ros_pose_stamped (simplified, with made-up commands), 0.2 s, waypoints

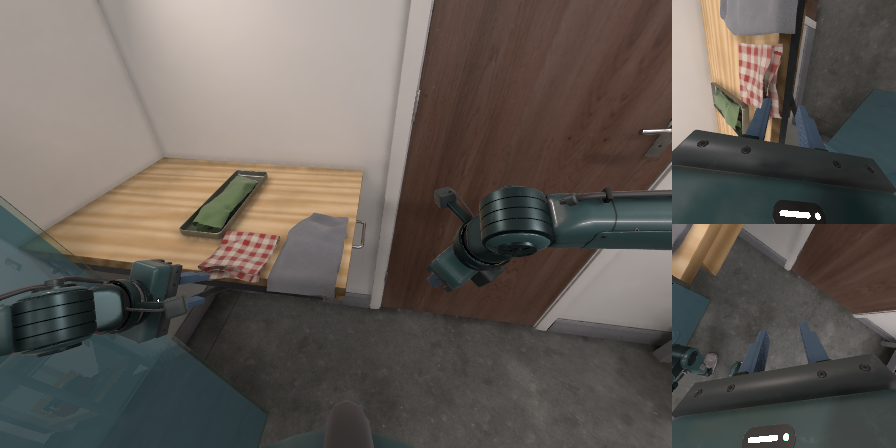R 443 -181 902, 45 0 -89, 55 -79 28, 43. L 420 272 862, 72 -22 -65, -63 18 -76, 35. Base. Head 2 38. Camera 115 3 1260, 79 3 -61, 4 -100 0
right_pose: {position: {x: 0.4427, y: -0.1815, z: 0.9016}, orientation: {x: 0.919, y: 0.318, z: 0.219, w: 0.078}}
right_gripper: {position: 0.0433}
left_pose: {position: {x: 0.4200, y: 0.2722, z: 0.8619}, orientation: {x: -0.544, y: 0.729, z: -0.335, w: 0.246}}
left_gripper: {position: 0.0347}
base: {forward: 0.0000, left: 0.0000, turn_left: 0.000}
head: {pan: 0.036, tilt: 0.661}

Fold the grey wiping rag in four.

right_pose: {position: {x: 0.4350, y: -0.1686, z: 0.8931}, orientation: {x: 0.890, y: 0.355, z: 0.262, w: 0.112}}
right_gripper: {position: 0.0417}
left_pose: {position: {x: 0.4165, y: 0.2623, z: 0.8590}, orientation: {x: -0.554, y: 0.719, z: -0.334, w: 0.254}}
left_gripper: {position: 0.0362}
base: {forward: 0.0000, left: -0.0002, turn_left: 0.000}
head: {pan: 0.037, tilt: 0.662}
